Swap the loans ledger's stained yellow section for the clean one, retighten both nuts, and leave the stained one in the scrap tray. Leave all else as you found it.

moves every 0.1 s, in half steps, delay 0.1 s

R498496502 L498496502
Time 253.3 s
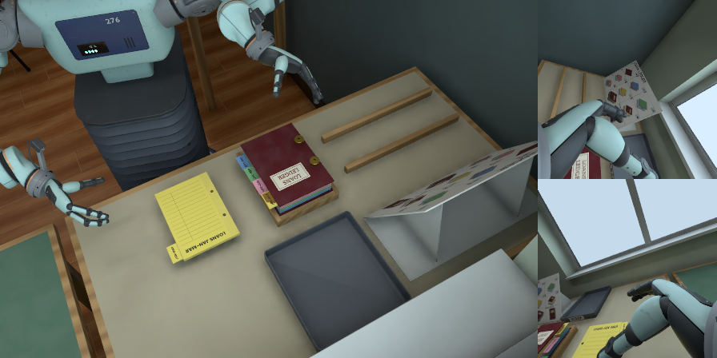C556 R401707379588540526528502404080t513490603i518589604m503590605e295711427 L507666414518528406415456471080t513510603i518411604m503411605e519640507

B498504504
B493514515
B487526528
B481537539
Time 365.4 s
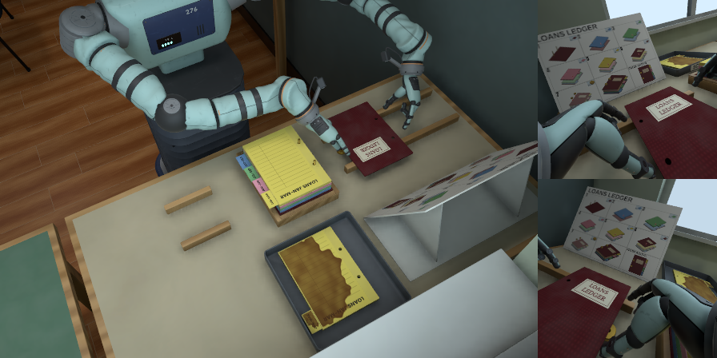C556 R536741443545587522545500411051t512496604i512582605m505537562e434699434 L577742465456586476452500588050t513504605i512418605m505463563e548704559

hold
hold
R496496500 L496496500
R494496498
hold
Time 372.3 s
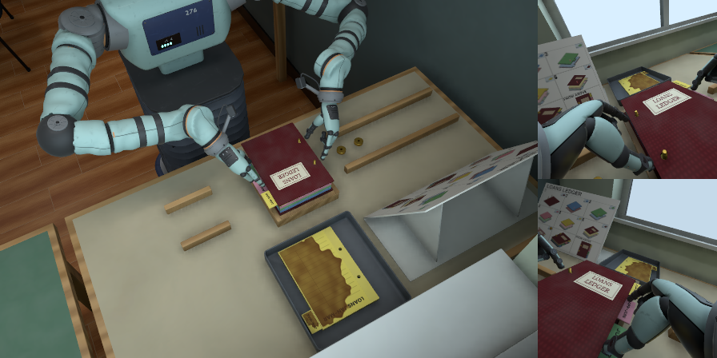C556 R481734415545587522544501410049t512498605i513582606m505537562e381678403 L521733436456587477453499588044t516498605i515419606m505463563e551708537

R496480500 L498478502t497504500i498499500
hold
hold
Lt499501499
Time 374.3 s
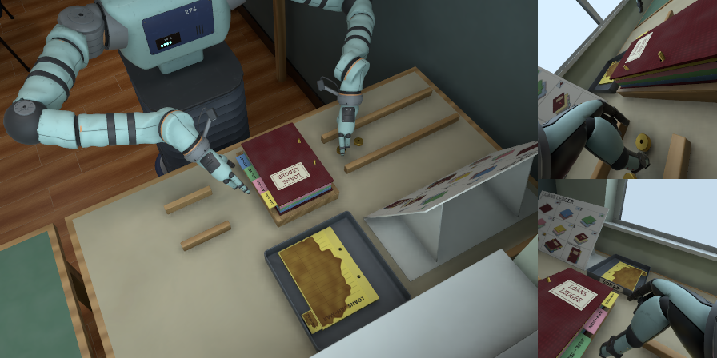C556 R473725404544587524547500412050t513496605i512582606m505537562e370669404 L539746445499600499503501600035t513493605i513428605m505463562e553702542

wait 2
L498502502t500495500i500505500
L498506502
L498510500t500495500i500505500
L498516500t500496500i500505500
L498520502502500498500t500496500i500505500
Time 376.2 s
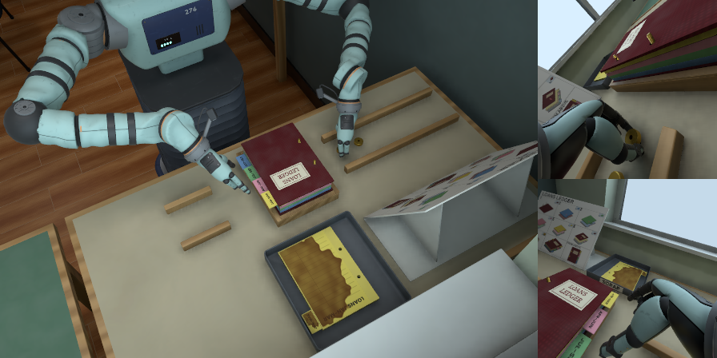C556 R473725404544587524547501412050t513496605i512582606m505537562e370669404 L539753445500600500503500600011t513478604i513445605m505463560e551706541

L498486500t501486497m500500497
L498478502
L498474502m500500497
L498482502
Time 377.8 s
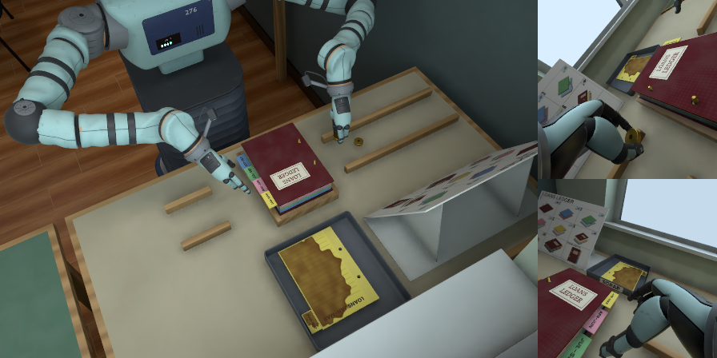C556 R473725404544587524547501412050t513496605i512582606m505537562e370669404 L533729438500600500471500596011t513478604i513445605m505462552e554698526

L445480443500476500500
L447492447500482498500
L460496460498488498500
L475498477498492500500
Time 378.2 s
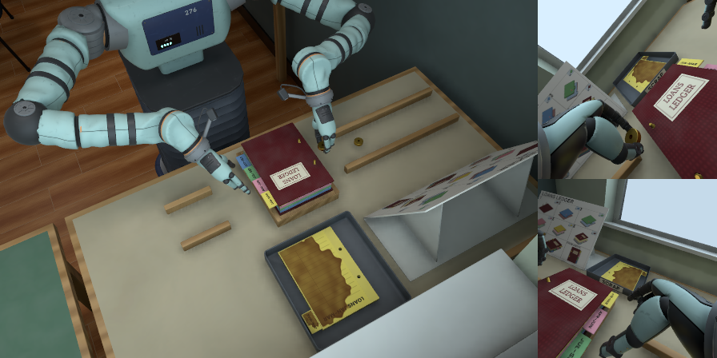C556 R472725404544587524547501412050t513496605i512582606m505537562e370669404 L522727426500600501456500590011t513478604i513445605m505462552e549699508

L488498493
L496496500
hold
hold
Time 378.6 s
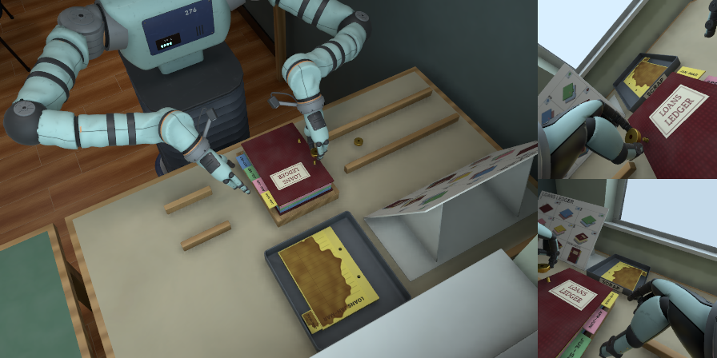C556 R472725404544587524547500412050t513496605i512582606m505537562e370669404 L519727423500600500453500588011t513478604i513445605m505462552e548699506

hold
hold
L500498502
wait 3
L498498502
L496500500
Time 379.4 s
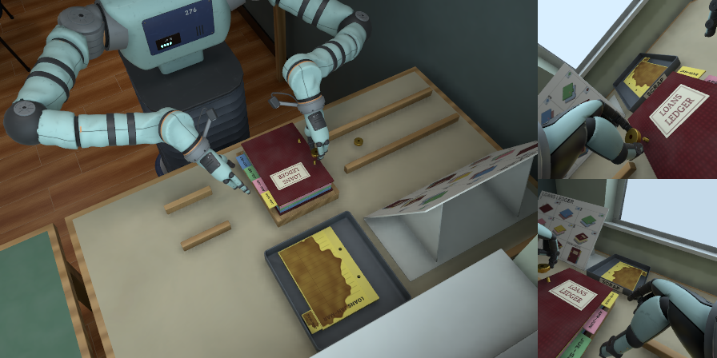C556 R472725404544587524547501412050t513496605i512582606m505537562e370669404 L520727423500600500453500588011t513478604i513445605m505462552e548699506

L496504498
L496506496
L496506498
L498504500
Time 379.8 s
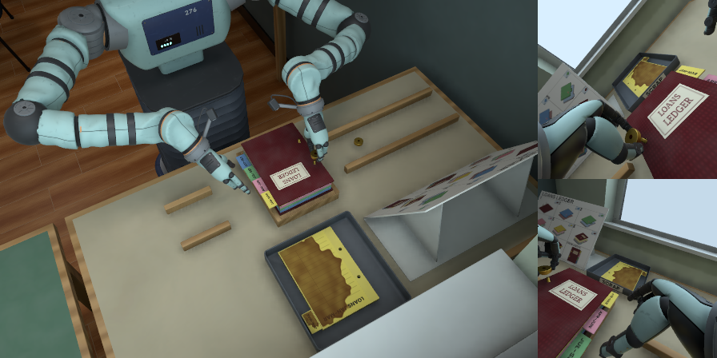C556 R472725404544587524547501412050t513496605i512582606m505537562e370669404 L519729423500600500454500589011t513478604i513445605m505462552e547700506

L498504502
L498506502
L498506502
L498506502
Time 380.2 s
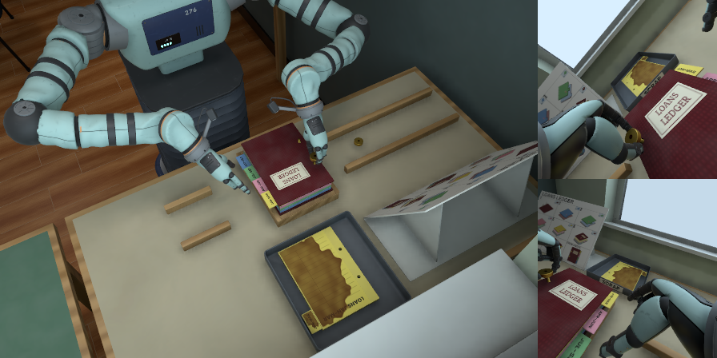C556 R472725404544587524547500412050t513496605i512582606m505537562e370669404 L519731423500600500454500589011t513478604i513445605m505462552e547701506

L500506502
L500506502
L498504502
L498500502i502514495
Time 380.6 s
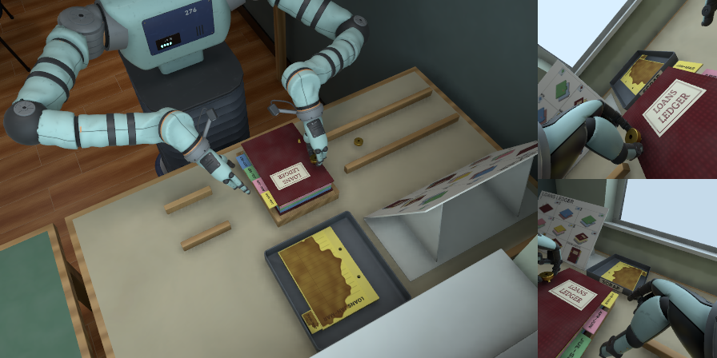C556 R472725404544587524547501412050t513496605i512582606m505537562e370669404 L519733423500600500453500588011t513478604i513445605m505462552e547703506

hold
hold
L498498502500540500500
L496498502502582500500
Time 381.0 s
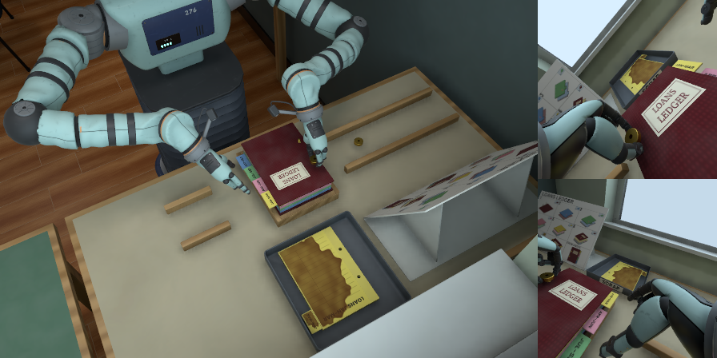C556 R472725404544587524547501412050t513496605i512582606m505537562e370669404 L519733422500600500465500594011t514478604i513445605m505462552e548702508

L496496502500596500500
L496496500500596502500e503504514
L496498500500596502500
L494496500498596502500
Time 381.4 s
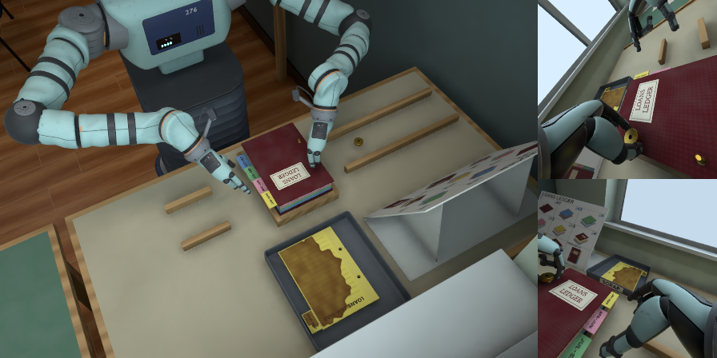C556 R473725404544587524547500412050t513496605i512582606m505537562e370669404 L519733422501600501537499593011t513478604i513445605m505462552e549702512

L494496500498596502500
L494496502500590500500
L494496502500556500500
L494496500500520500500
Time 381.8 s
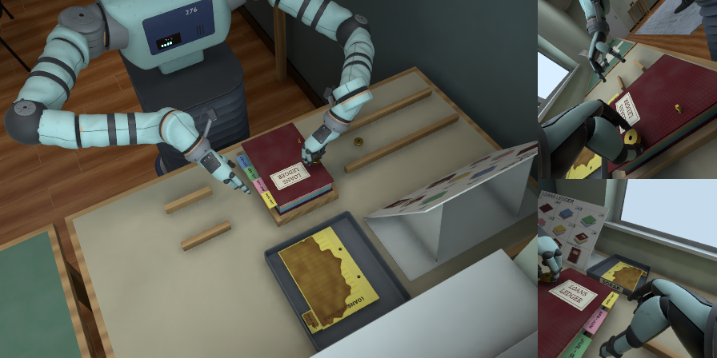C556 R473725404544587524547501412050t513496605i512582606m505537562e370669404 L518733422500600500583500555012t513479604i513447605m505462552e546701505

L494496502
hold
L498496502500500500500i501511497
hold
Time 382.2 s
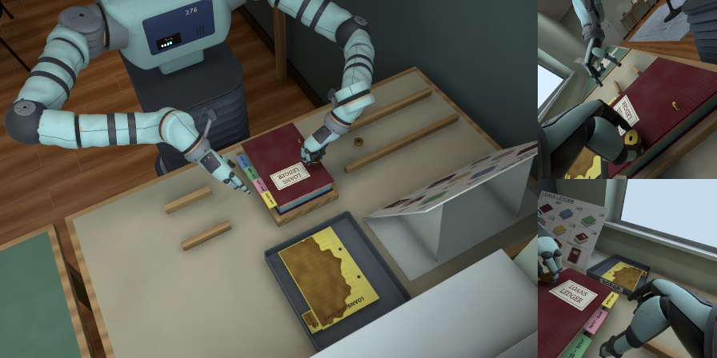C556 R473725404544587524547501412050t513496605i512582606m505537562e370669404 L518733422499600499584501554012t513480604i513447605m505462552e546701504

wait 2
Lt501487497i502510497
Lt501495499i501504499
Lt500501500i500499500
Lt500501500
Lt500501500i500498500
Lt500502500i500498500
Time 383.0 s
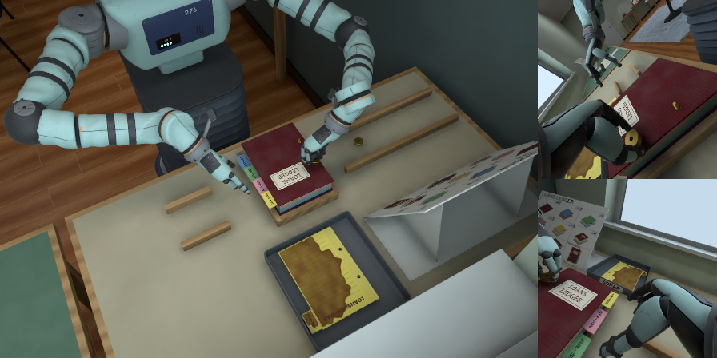C556 R472725404544587524547500412050t513496605i512582606m505537562e370669404 L518733422499600500584501554015t513482605i513445605m505462552e546701504

Lt500504500i500495500
Lt500510499i500489500m500501504
Lt500513500i500484500m500501505
Lt500516500i500481500m500500505
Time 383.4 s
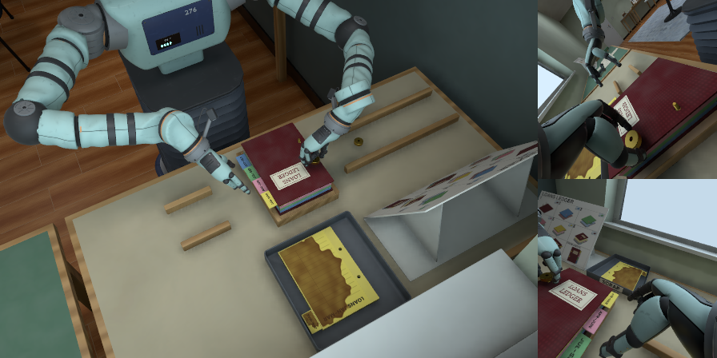C556 R472725404544587524547501412050t513496605i512582606m505537562e370669404 L518733422499600500584501554029t513490604i513435605m505463555e546701504

Lt500511500i500486500m500500505
Lm500500505
Li500497500
hold
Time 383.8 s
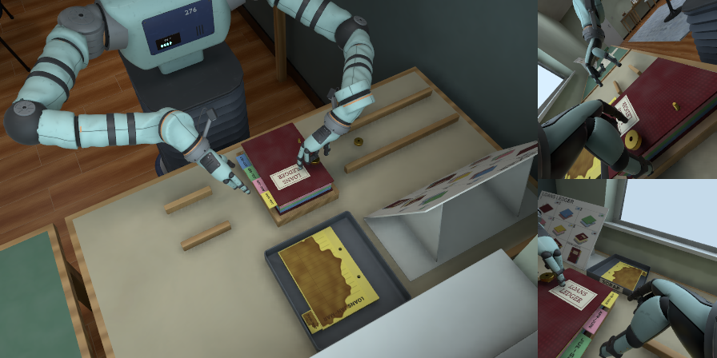C556 R472725404544587524547501412050t513496605i512582606m505537562e370669404 L518733422499600500584501554047t513501604i513420605m505463562e546701504

Lm500500501
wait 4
L508494502500500498500
L520492501502498498500
L528494503
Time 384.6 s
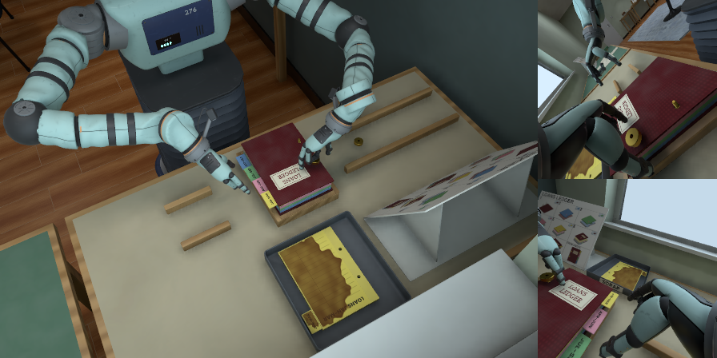C556 R472725404544587524547500412050t513496605i512582606m505537562e370669404 L521732422500600500584500554047t513502604i513420605m505463562e547700504

L530496504
L525496511
L511496517
L503496522
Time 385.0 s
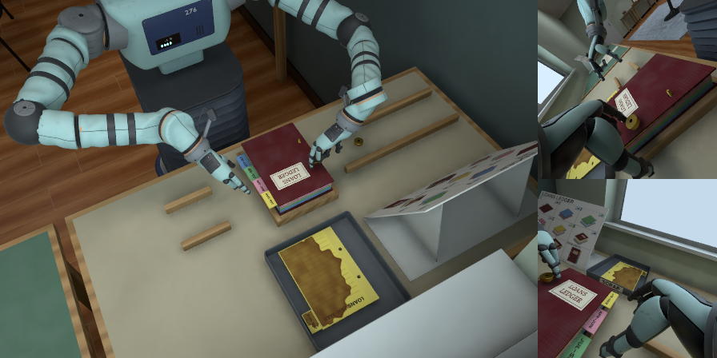C556 R473725404544587524547501412050t513496605i512582606m505537562e370669404 L526732424500600500584500555047t513502604i512419605m505463562e548700506

L497496524
L495498526i502504501
L495496528i503507502
L501496526500502500500i503511502
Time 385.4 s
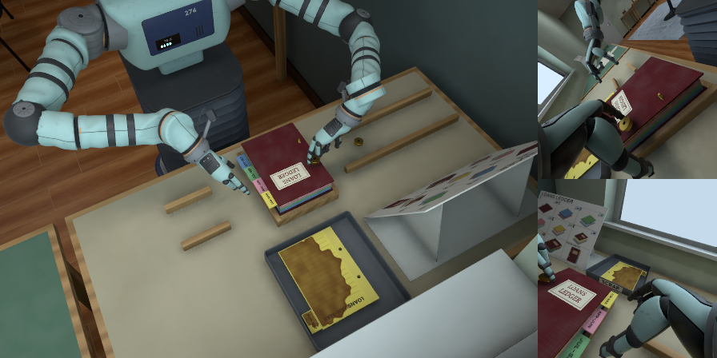C556 R472725404544587524547501412050t513496605i512582606m505537562e370669404 L525732429500600500584499555051t513501604i512413604m505463562e550700511

L511496521i502512502
L517498513i500512502
L518500503i499510501
L516500493
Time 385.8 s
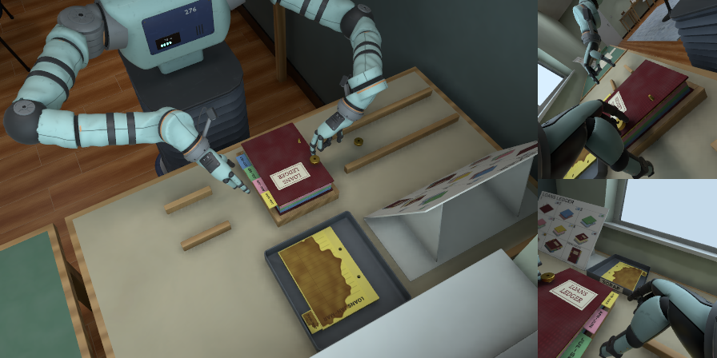C556 R473725404544587524547500412050t513496605i512582606m505537562e370669404 L528732432500600500584500554045t513501604i515425606m505463562e550699513

L511496485i498501500
L507496480i499496500
L503496478i498493500
L495496478i498491499
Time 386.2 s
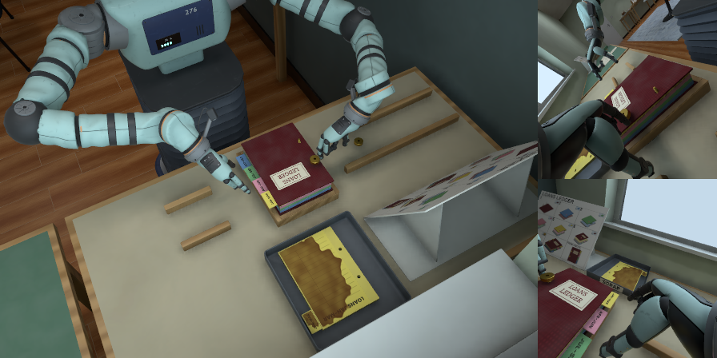C556 R473725404544587524547500412050t513496605i512582606m505537562e370669404 L531732428500600501584500554043t513502604i514428606m505463562e549699509

L483496479i498490498
L475496487i499488498
L472498501i500487498
L477498513i502488498
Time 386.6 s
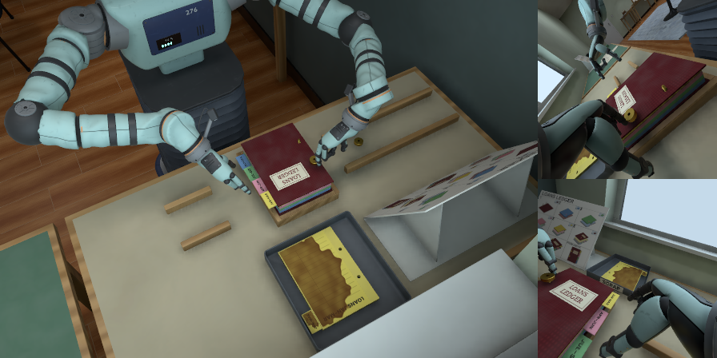C556 R473725404544587524547501412050t513496605i512582606m505537562e370669404 L527733424500600501584499555047t513501604i509419605m505463562e548699507

L485496525
L491496528i504499500
L495496526i504504502
L501498522i503508503
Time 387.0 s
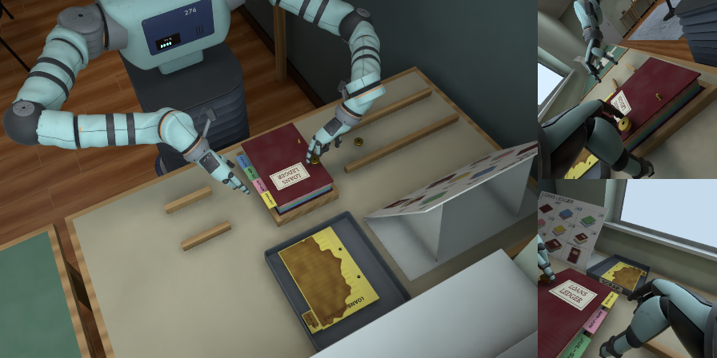C556 R472725404544587524547500412050t513496605i512582606m505537562e370669404 L525732429501600500584499554052t513501604i513410603m505463562e550700511

L507498520i501509503
L513498511i500510502
L518498503i499509502
L518498495i499507501
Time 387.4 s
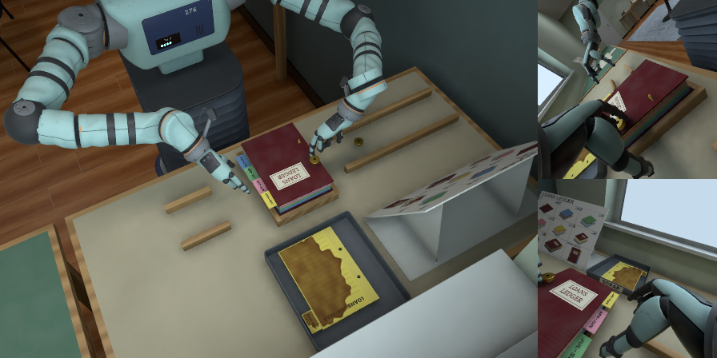C556 R472725404544587524547500412050t513496605i512582606m505537562e370669404 L528732432500600500584500554048t513501604i516418605m505463562e550699513

L513498485
L511498477i497503500
L505498474
L495496476i497495499
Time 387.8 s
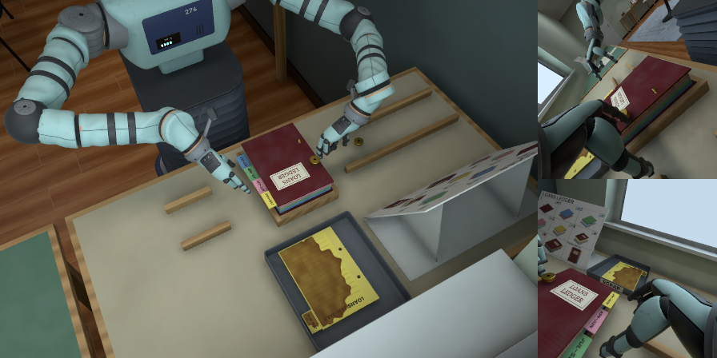C556 R473725404544587524547501412050t513496605i512582606m505537562e370669404 L531733428500600501584500554043t513502604i515428607m505463562e549699509

L483496479i496493499
L475496489i496490498
L472496501i498488498
L477498513i500488498
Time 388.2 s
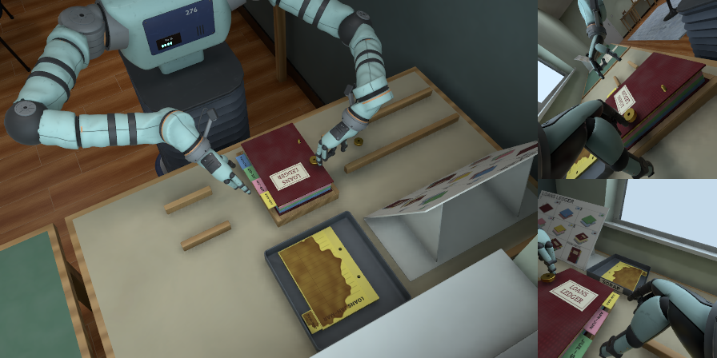C556 R473725404544587524547501412050t513496605i512582606m505537562e370669404 L528733424500600500584499555045t513501604i510425606m505463562e548699507

L483498525i501490498
L490494531i503497500
L493496528i504503501
L501498524i504508503
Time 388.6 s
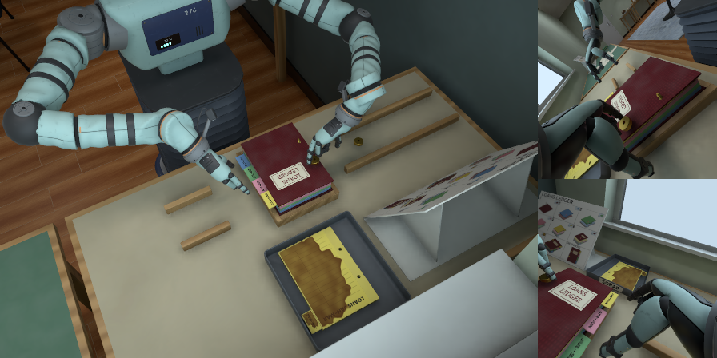C556 R472725404544587524547500412050t513496605i512582606m505537562e370669404 L525732429501600500584499555052t513501604i511410602m505463562e550700511

L509498520i503510503
L515498513i502512503
L518498505i500513503
L518498493i499512502
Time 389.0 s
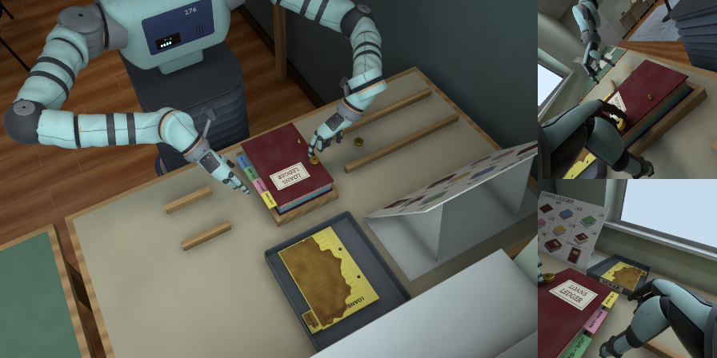C556 R472725404544587524547500412050t513496605i512582606m505537562e370669404 L528732432500600500584500554048t513501604i516418605m505463562e550699514

L515498485
L511498479
L505498476i498499500
L495496478i497495499
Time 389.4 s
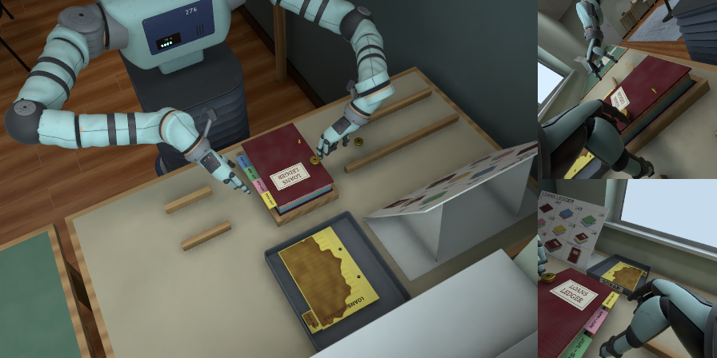C556 R473725404544587524547501412050t513496605i512582606m505537562e370669404 L531733427500600501584500554043t513502604i514428606m505463562e549699509

L483496481i497493499
L475496489i498491499
L472498501i500489498
L477498513i501488498
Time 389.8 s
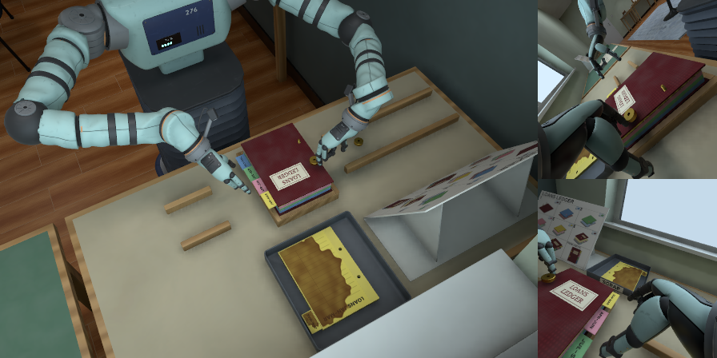C556 R473725404544587524547501412050t513496605i512582606m505537562e370669404 L528733424500600500584499555044t513501604i510426606m505463562e548699507

L483496525i503489498
L488494531i504496500
L492494530i505503502
L501498526i504508503
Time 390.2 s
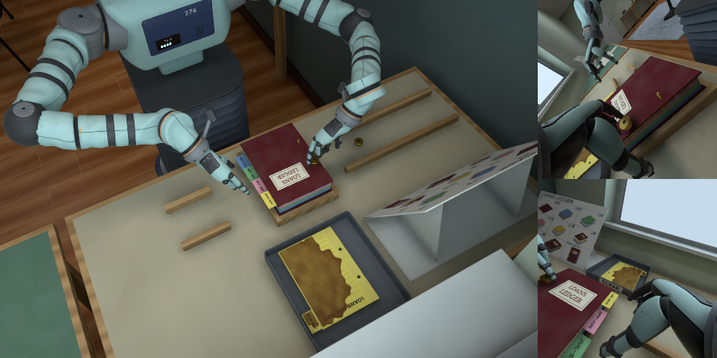C556 R472725404544587524547500412050t513496605i512582606m505537562e370669404 L525732429501600500584499555052t513502604i512409602m505463562e550700511

L509500522i503511503
L515498511i501511503
L518498503i500509502
L516498493i499506501
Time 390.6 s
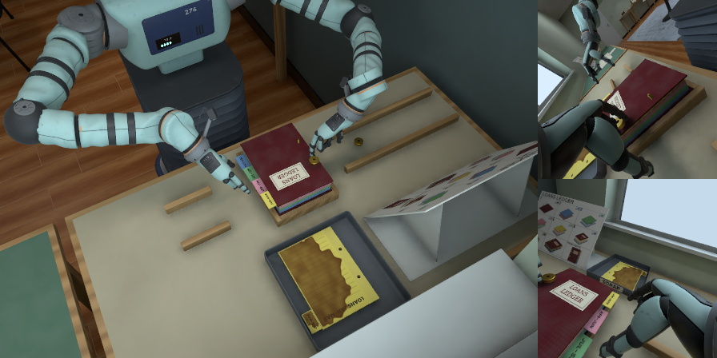C556 R473725404544587524547501412050t513496605i512582606m505537562e370669404 L528733432500600500584500554047t513501604i516420606m505463562e550699514

L511496485
L509498480i497501500
L505498476
L495496478i497496499
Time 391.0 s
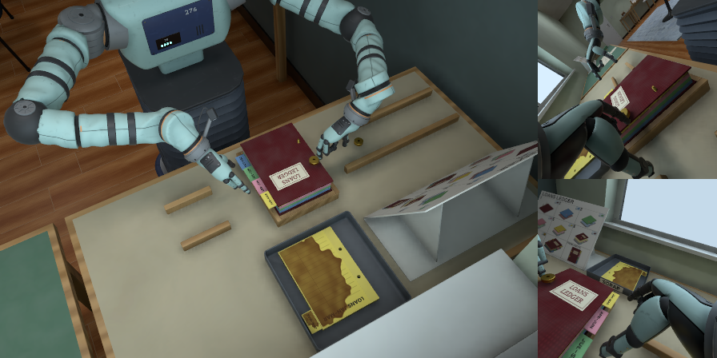C556 R473725404544587524547501412050t513496605i512582606m505537562e370669404 L531733427500600501584500554044t513502604i515427607m505463562e549699509

L483496481i497494499
L473496483i497492498
L463496486i498490498
L458496494i500490498
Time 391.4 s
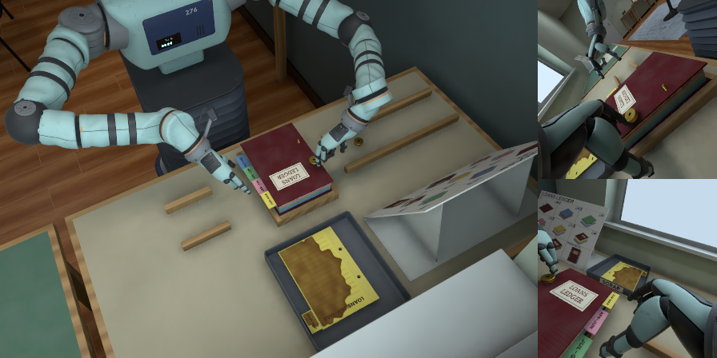C556 R473725404544587524547501412050t513496605i512582606m505537562e370669404 L526733423500600501584499554046t513501604i511422605m505463562e547699505

L458496504i501496500
L468498506i502500501
L478498501i502502501
L488498499
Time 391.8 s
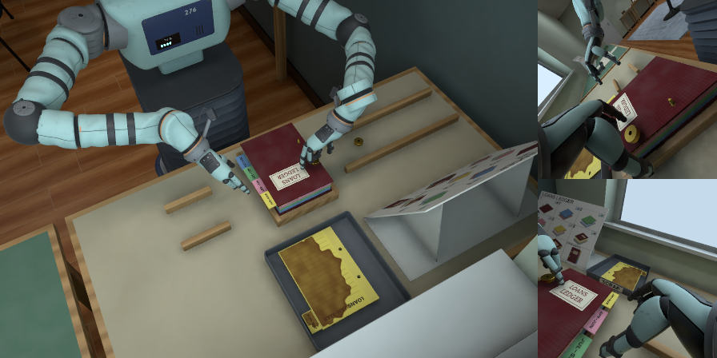C556 R472725404544587524547500412050t513496605i512582606m505537562e370669404 L519733423500600500584499554048t513502604i512419605m505463562e547700505

L494496500i500502500
Li500501500
hold
hold
L508498500
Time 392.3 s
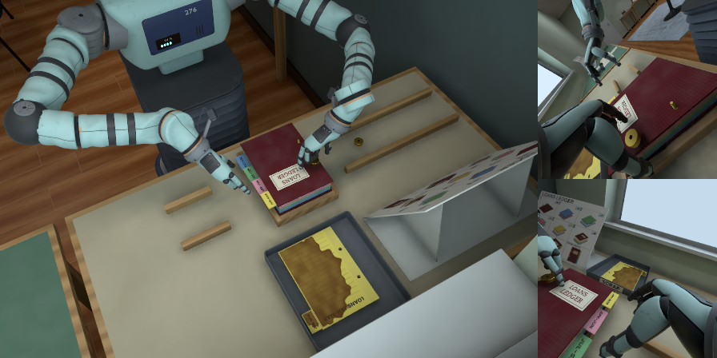C556 R472725404544587524547500412050t513496605i512582606m505537562e370669404 L519733423500600500584499554047t513501604i513420605m505463562e547700505

L518498495498500500500
L526496497
L530496502
L525496511
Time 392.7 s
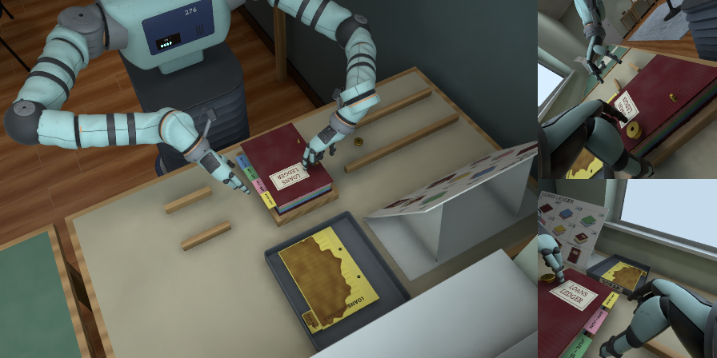C556 R472725404544587524547501412050t513496605i512582606m505537562e370669404 L523733422500600500584500554047t513501604i513420605m505463562e547700505

L513498519
L503496524
L497496524
L495498526i502505501
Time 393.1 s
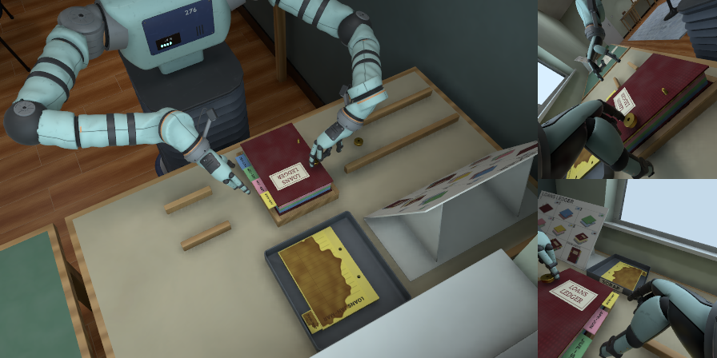C556 R472725404544587524547501412050t513496605i512582606m505537562e370669404 L526733425500600499584500555050t513501604i510415604m505463562e549700509

L495498528i503509502
L501498528i503511503
L511496523i502514503
L517498513i501514503
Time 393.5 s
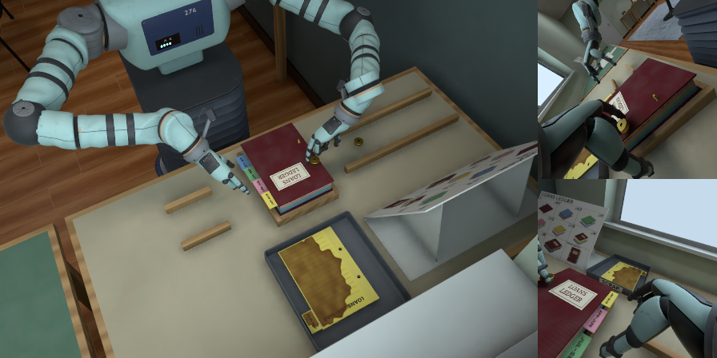C556 R472725404544587524547500412050t513496605i512582606m505537562e370669404 L525733431500600499584500554050t513501604i514414604m505463562e550700513

L520500503i499512502
L518498491
L511496483i499498499
L507496482i499494499
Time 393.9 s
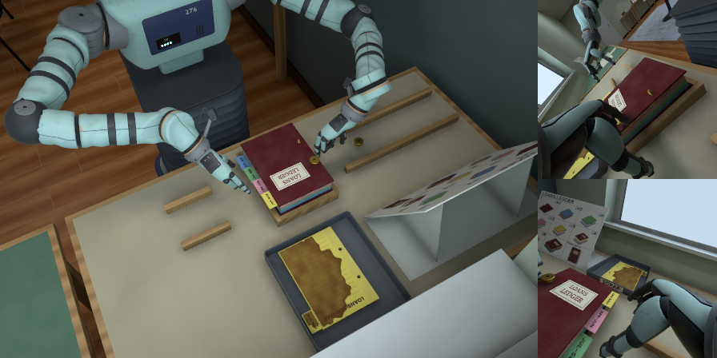C556 R473725404544587524547501412050t513496605i512582606m505537562e370669404 L530733430500600500584500554043t513502604i514427607m505463562e550699512

L503496480i499493499
L493496478i499491499
L483496479i498490498
L475496487i499489498
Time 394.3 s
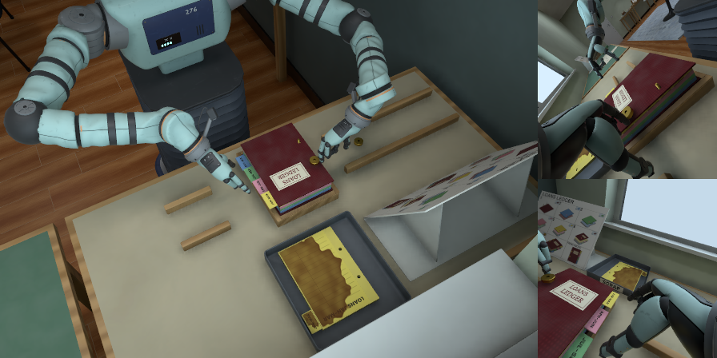C556 R473725404544587524547500412050t513496605i512582606m505537562e370669404 L530733426500600500584500554044t513502604i513427606m505463562e548699507

L472498501500500500500i500489498
L477496513i501491498
L487496523i502495499
L493496526i502499500
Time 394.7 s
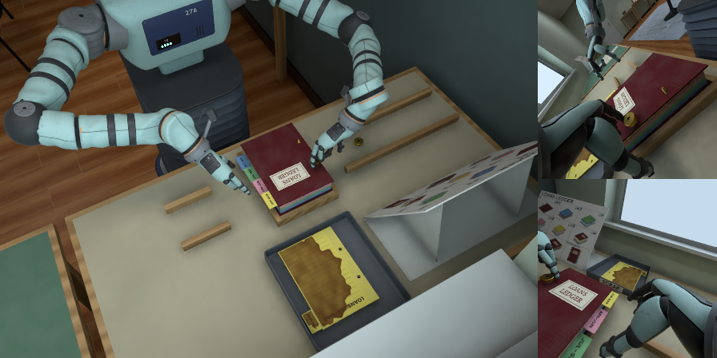C556 R472725404544587524547501412050t513496605i512582606m505537562e370669404 L526733426500600500584500554050t513502604i511414603m505463562e549700509

L495498524i503504502
L501498524i503507503
L507498522i502510503
L513498513i501512503
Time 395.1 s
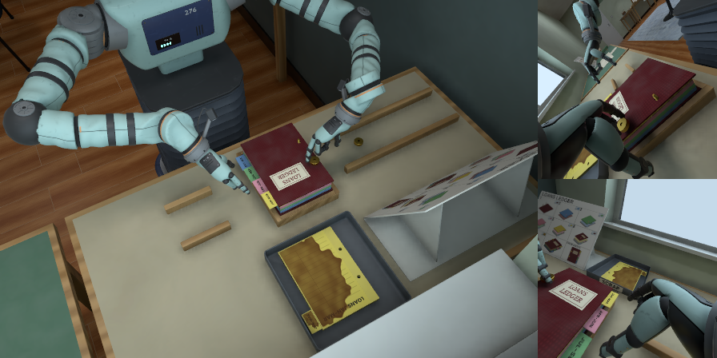C556 R472725404544587524547500412050t513496605i512582606m505537562e370669404 L525733430500600500584500554052t513501604i514410603m505463562e550700513

L518498505i500513502
L520498493i499510502
L517498483i497508501
L511498477i496504500
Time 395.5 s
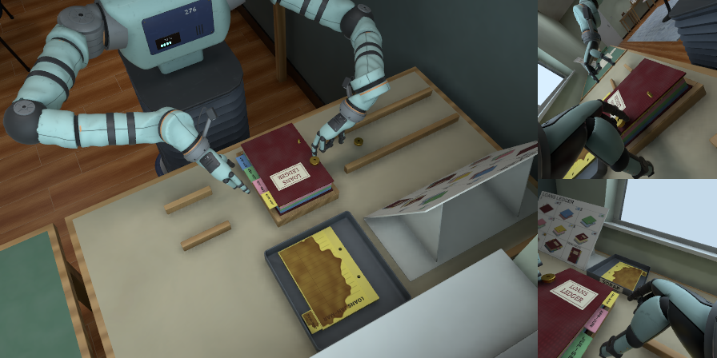C556 R472725404544587524547500412050t513496605i512582606m505537562e370669404 L529733431500600500584500554045t513501604i517424606m505463562e550699512

L505498474i496500499
L497498476i497497499
L485496479i498494499
L475496489i498491499
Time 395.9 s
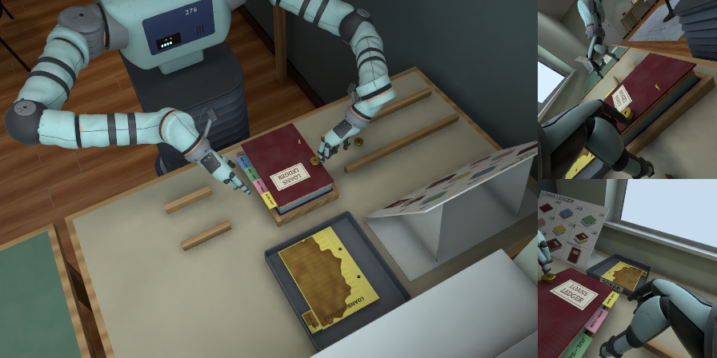C556 R473725404544587524547501412050t513496605i512582606m505537562e370669404 L530733425500600500584500554042t513502604i512430606m505463562e548699507

L472496501i499489499
L477496513i500487499
L481496523i502486499
L481496529i503487498
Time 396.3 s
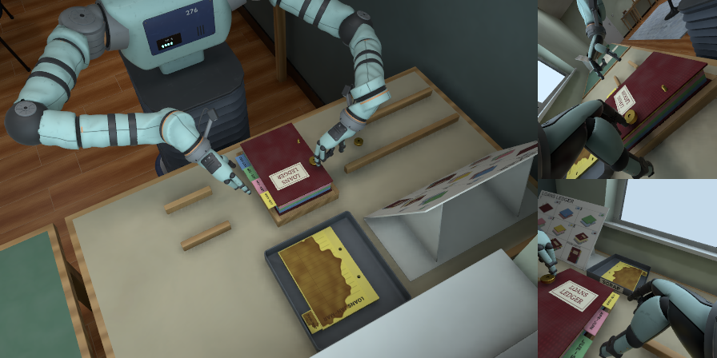C556 R473725404544587524547501412050t513496605i512582606m505537562e370669404 L528733425500600500583500556045t513501604i510424606m505463562e549699509

L480496533i504492499
L486496533i506496499
L496496532i507502501
L503498526i508509504
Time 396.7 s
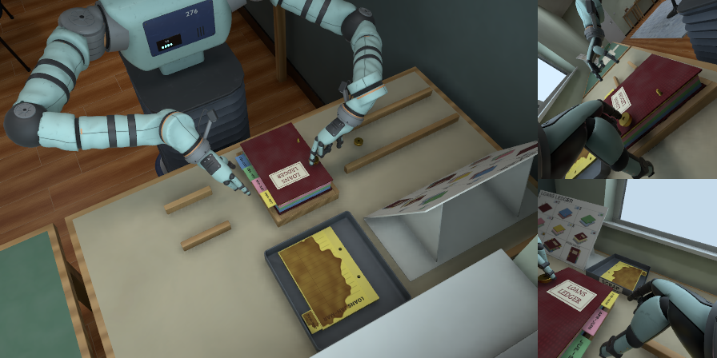C556 R472725403544587524547501412050t513496605i512582606m505537562e370669404 L526733429500600500583500556054t513502604i511407601m505463562e550699514

L516500509i503512504
R502502498500500500500 L520502491i501511503
L515500481i500508502
L511498475i498507501
